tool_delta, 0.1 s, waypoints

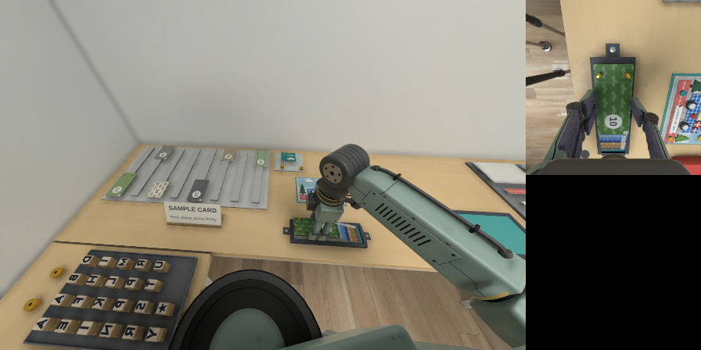R 158 482 249, 0 100 0, 8 0 100, 55. Base. Head -11 47. Camera 1334, 0 73 68, 100 0 0

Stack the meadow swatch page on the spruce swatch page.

R500500502499499501510 B500500500 E500500
